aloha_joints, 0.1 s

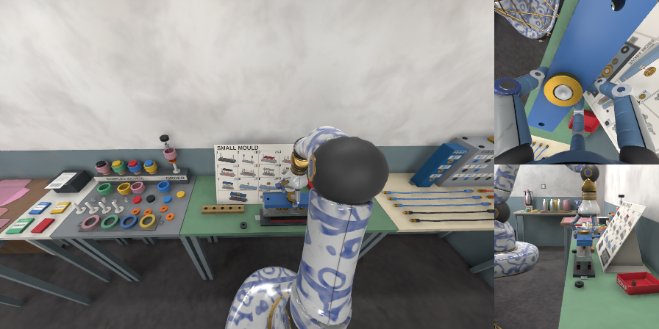R joints 4 15 -12 110 4 55 -13, 456 -100 137, 0 1 -100, 100 -9 0, 46, tips 0 -53 146, 14 14 143, -16 14 143. Torso joints 468. Base. Camera 25 141 702, 76 -9 -65, -11 -99 0
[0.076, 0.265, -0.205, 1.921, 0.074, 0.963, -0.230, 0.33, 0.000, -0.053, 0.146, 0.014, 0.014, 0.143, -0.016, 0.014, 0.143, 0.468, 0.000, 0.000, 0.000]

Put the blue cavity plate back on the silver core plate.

[0.076, 0.269, -0.205, 1.923, 0.073, 0.963, -0.229, 0.22, 0.000, -0.010, 0.132, 0.009, -0.014, 0.132, -0.012, -0.013, 0.133, 0.468, 0.000, 0.000, 0.000]
